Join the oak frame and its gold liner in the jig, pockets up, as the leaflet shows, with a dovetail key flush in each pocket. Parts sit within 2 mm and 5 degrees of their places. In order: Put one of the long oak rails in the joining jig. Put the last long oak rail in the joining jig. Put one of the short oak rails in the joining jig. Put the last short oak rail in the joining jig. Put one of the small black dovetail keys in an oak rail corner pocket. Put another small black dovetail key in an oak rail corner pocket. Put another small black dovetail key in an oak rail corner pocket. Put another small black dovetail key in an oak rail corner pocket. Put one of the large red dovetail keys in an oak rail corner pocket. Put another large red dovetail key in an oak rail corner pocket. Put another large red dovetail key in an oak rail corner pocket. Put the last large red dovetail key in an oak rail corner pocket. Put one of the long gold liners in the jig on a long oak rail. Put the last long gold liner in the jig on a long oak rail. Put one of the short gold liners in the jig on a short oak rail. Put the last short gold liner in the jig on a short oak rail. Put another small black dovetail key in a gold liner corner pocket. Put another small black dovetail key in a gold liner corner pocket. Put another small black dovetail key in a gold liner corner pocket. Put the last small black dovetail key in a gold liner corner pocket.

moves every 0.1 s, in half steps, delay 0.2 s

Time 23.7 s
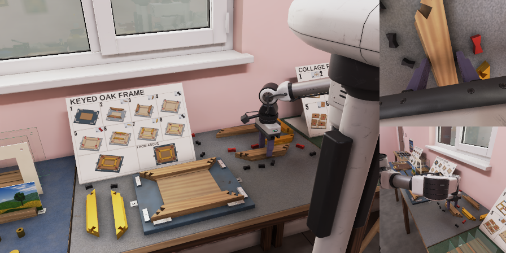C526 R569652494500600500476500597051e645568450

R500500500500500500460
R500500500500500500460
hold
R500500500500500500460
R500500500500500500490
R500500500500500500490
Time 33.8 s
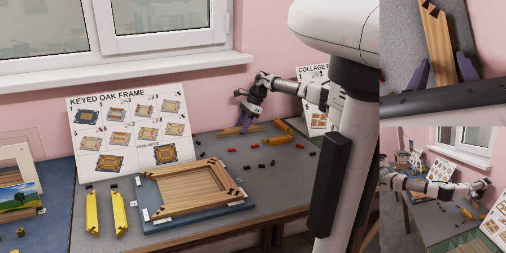C526 R552653543459590489476501597050e614589467

R500500500500500500460
hold
R498500500500500500460
hold
R500500500
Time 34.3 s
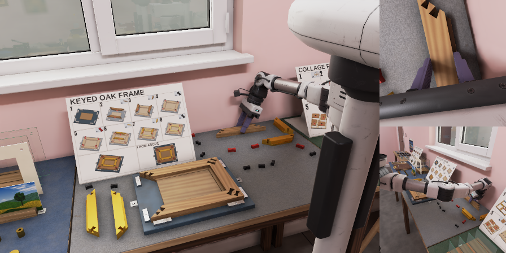C526 R552653543459590489477501597040e614589467

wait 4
R504494491
R507490476
R512492456
R519494438
R521482433
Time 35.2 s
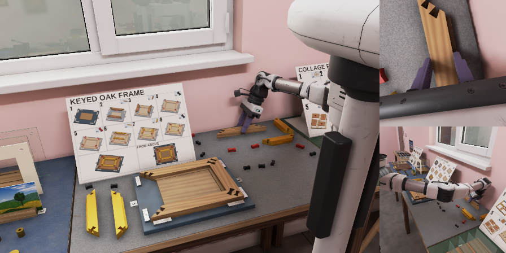C526 R552652539459590489477501597039e621589465

R517468439
R502452446500506500500
R484446450500512500500
R469460439498520500500
R462480425498526500500
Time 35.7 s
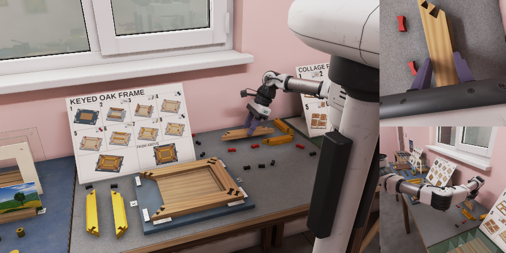C526 R555644523458590492480500598039e637584457

R455494414500532500500
R451498411500534500500
R444500410498534500500
R441500413498534500500
R433500417500536502500
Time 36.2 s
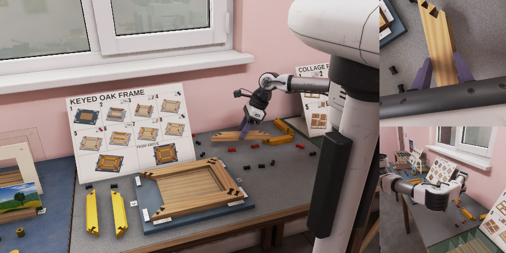C526 R543639502458591503508500600039e645577451

R428500420500536502500
R425498423500536500500e452482534
R421498426498536500500
R418500431498538500500
R417500433500538500500
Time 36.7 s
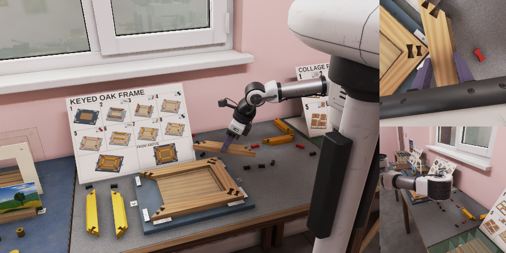C526 R525639480461590517539500592039e635571458

R417498433500536502500
R417498433500536502500
R415498434500536500500
R415498434500536500500
R417498433500538500500
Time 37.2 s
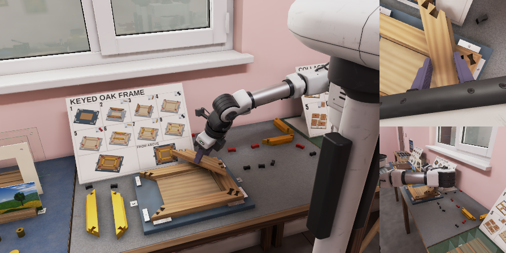C526 R502639462469590529568500573039e604572470

R417498433500538502500
R419498435500534502500
R422500438500532502500
R427502441498532500500
R434506446498528500500
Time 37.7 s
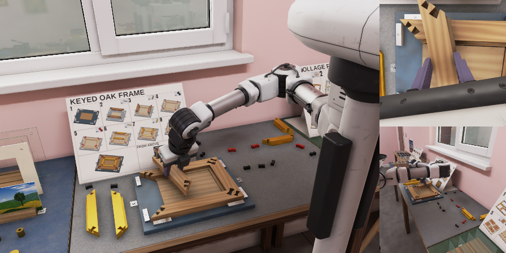C526 R480639445480590538588499547039e565575469

R454510459500520500500
R472514476500512502500
R488510491500506502500
hold
hold
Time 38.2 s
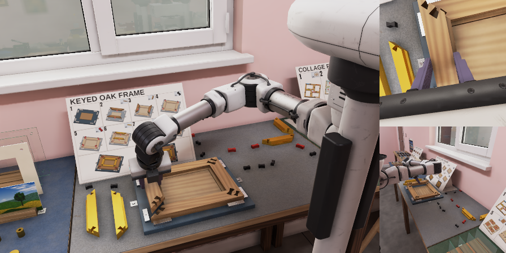C526 R467642434488591541596500529039e548578463

R500506498
R500512498
R500518498500502500500
R502518500
R502518500
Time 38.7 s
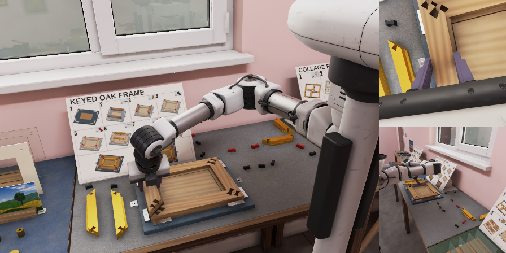C526 R467644434488590541596500528039e547579463

R502514500
R500512500
R500510500
hold
R500502500
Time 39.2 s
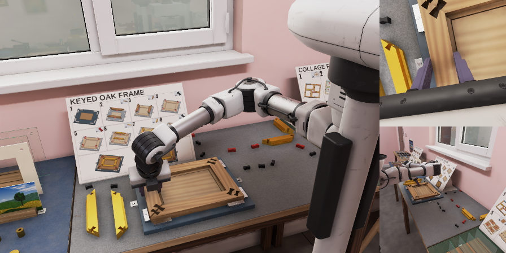C526 R468648434489590541596500528039e547581463

hold
hold
R500502500500500500511
hold
hold
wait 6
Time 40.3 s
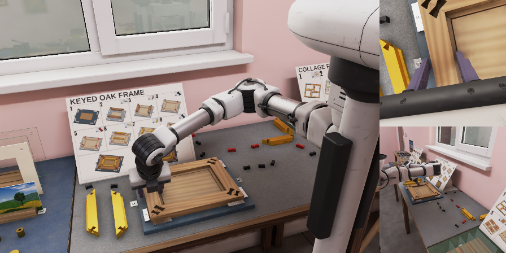C526 R468649434489590541596499528050e547581463

hold
R498484500
R495470503498502499481
R471464515489504496500
R445468529479508497500
R429478539472512496500
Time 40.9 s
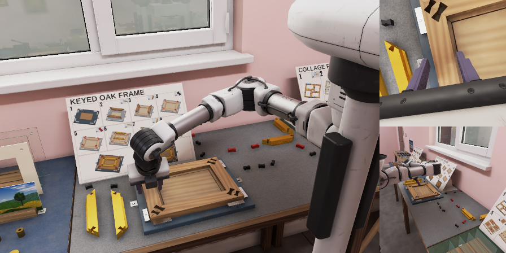C526 R465644435490592538596499526050e547579462

R422492543470512495500
R418500544470512495500
R416506544470514495500
R420522543472512496500
R429534537475510498500
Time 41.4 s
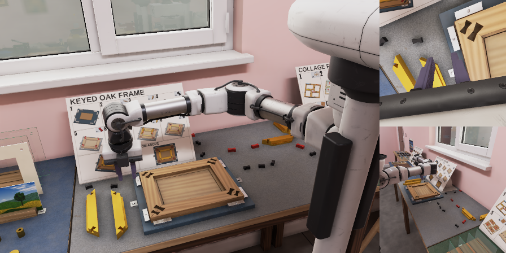C526 R444642446499599513599499515031e534582455

R456540523483508498500
R480536511
R495520505
hold
R500502500
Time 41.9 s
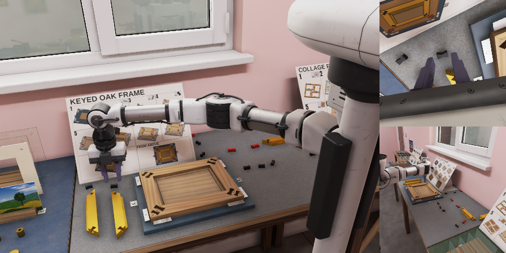C526 R434650452502600500600498509031e524587446

hold
hold
hold
R500508500
R500516498498498500500
R500520498
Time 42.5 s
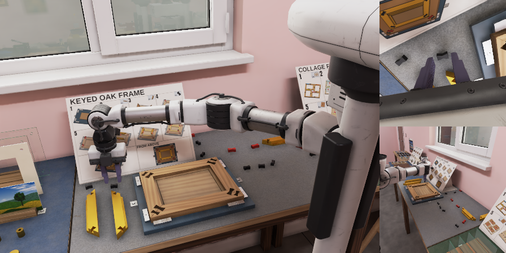C526 R434651452502600500600498509031e524587446

R500516500
R500510500
hold
hold
R500500500500500500469
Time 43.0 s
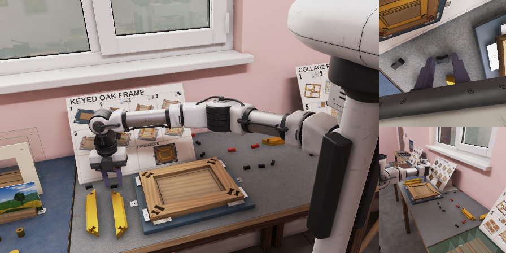C526 R434654452501600499599499510031e524589445

hold
hold
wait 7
R500500498
hold
hold
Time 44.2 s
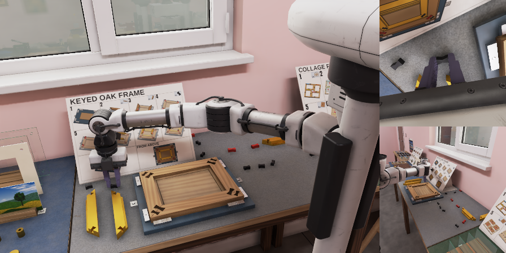C526 R434654452501600499599499510021e524589445

hold
R500486500
R501468498
R510448491500502500500
R520438481500508500500
R540452462500518500500
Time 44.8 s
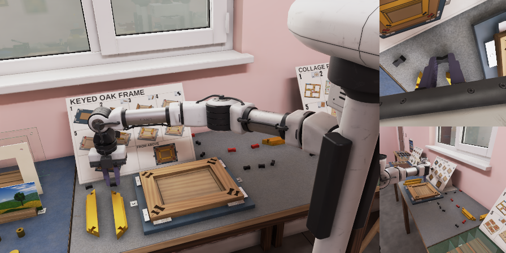C526 R434650451501600499599499510021e525586447

R556474442500524500500
R567492433500528498500e550514538
R568498429498530499500
R569500426498530499500
R573502426498530499500
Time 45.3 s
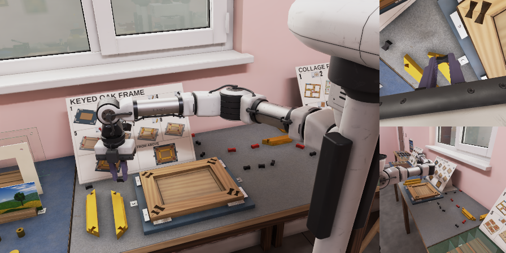C526 R447641438501600500600499490021e538586457

R571502426498530499500
R568502429500530498500
R563504434500528498500
R556506442500524498500
R543510455498518499500
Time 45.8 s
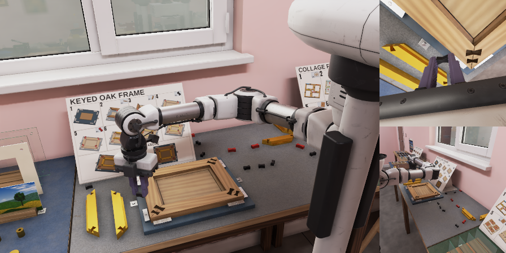C526 R466640418500600500593500464021e546589462

R526512471498512499500
R513508485
R503502495500502500500
hold
hold
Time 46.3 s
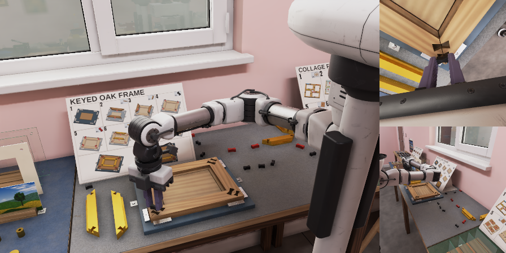C526 R474642410501600499588499453021e548591462

R500508500
R500516500
R500518500
R500514500
R500510500
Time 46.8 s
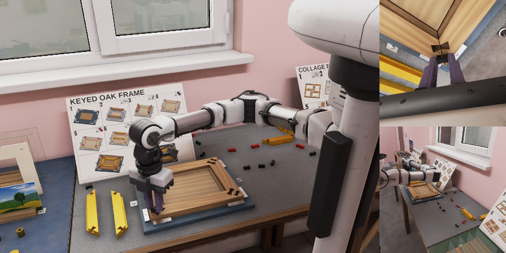C526 R474645410501600499588499452021e548592462

R500508500
R500506500
hold
hold
hold
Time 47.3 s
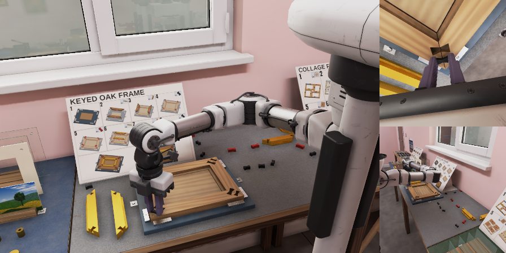C526 R474647410501600499588499452021e549593462

R500500500500500500510
R500500500500500500506
hold
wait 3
R500496500
R500490498e498502499
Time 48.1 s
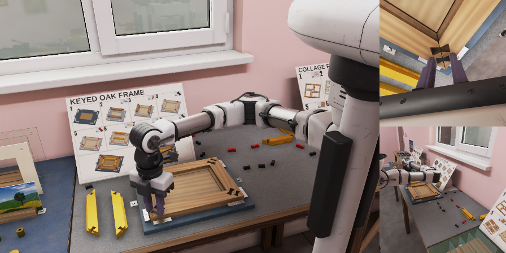C526 R474647410501600499588499452027e549593462

R500488498500500500486
hold
hold
hold
R500504500
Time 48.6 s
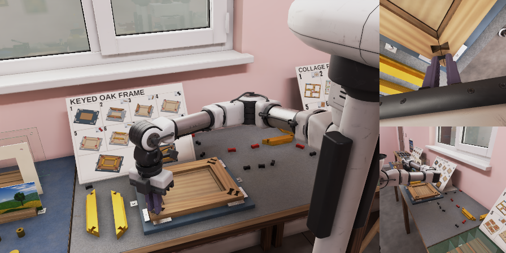C526 R474645410501600499588499452013e548593462

R500510500
R500512500
R500512502
R500508500
hold
R500506500
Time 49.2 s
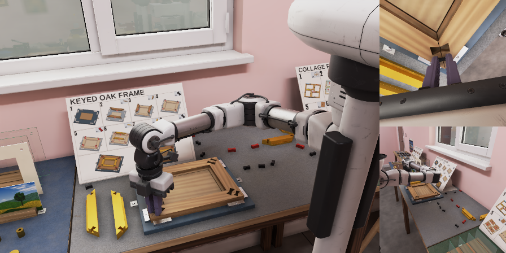C526 R474647410500600499588499452013e549594462

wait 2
R507492504
R517480510500498500519
R540472530500494500500
R565474549500490500500
R582484561500488500500
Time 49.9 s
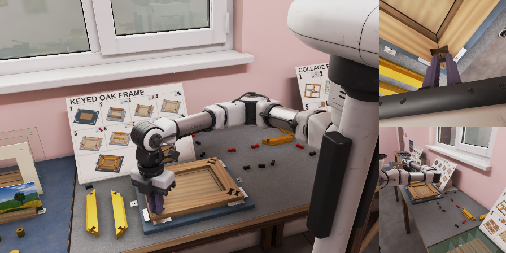C526 R476644411500600499589499454013e553592464

R589494564500488500500
R591500565500488498500e612506521
R591500565500488498500
R591500565502486500500
R591502565502486500500
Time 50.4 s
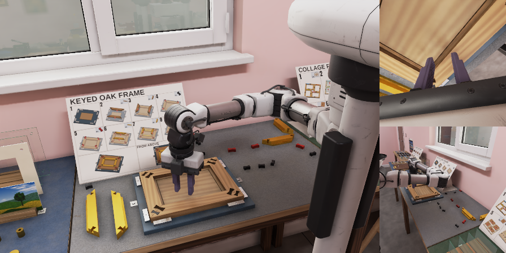C526 R499641428500600499593499463032e582592471

R591502565500488498500
R592500567500488498500
R592500567500488498500
R591500565500488498500e611500466
R589500566500486500500e601500458
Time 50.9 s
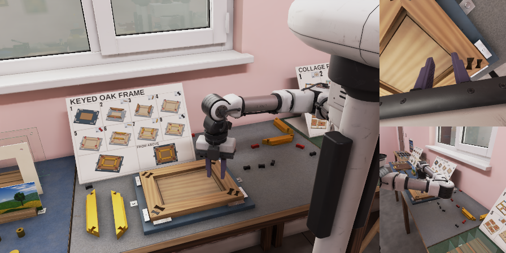C526 R523641446500600499597500475032e615590467

R589500566500486500500e596498453
R591500565501488498500e590492453
R591504565501488498500e581494450
R584516563500488500500
R574530555500490500500
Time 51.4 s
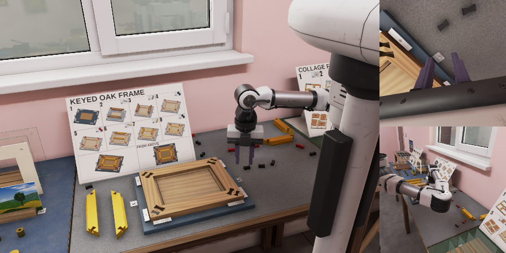C526 R548641463500600499599500487032e640590454

R547536534500494500500
R520534516
R505520505
R502508501
hold
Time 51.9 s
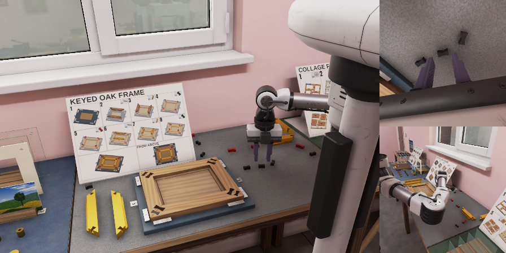C526 R561649473500600499600500493032e648592447

hold
R498508499500498498500
R498516499501496498500
R498518500
R500516500
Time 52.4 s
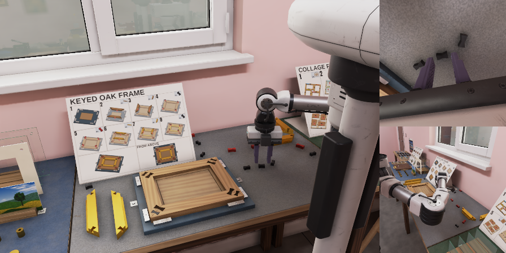C526 R561650473500600499600499494032e648593447

R500510500
R500504500
hold
R500500500500500500468
hold
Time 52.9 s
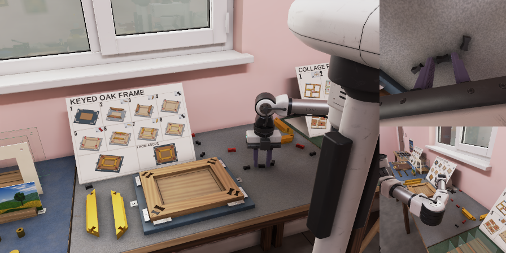C526 R561653473501600500600499495032e648594447

hold
hold
hold
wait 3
R500488500
R498472500
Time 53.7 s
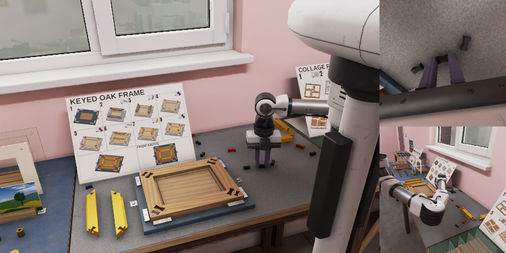C526 R561653473501600500600499495021e648594447

R490450500500502500500
R478438501500506500500
R453452501500514500500
R427474503500522500500e438494549
R411488504500526500500e422506553
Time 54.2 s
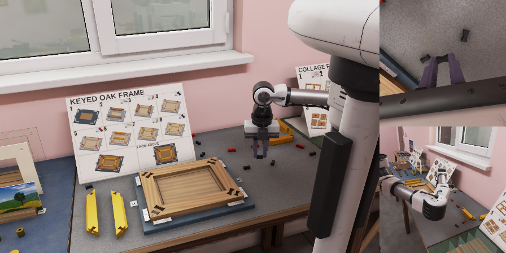C526 R555641473501600500599499489021e644588452

R409496505500528500500e417502550
R409500505500528502500e420498543
R413502504500526502500e420502537
R417502503500524502500e423502530
R422504502500524500500e428504525
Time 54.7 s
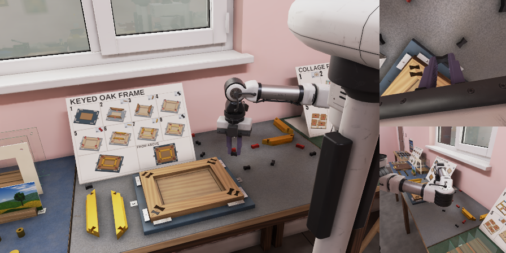C526 R532640474501600499594499465021e622588465

R443506503502518500500e442508516
R464510502502510501500e467506508
R484506502500504502500
hold
hold
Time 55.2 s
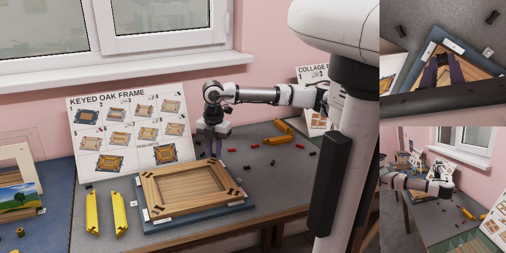C526 R518642475501600500588499453021e609589469

R500500500
R500502500
R500510500
R500516500
R500516500
R500512500
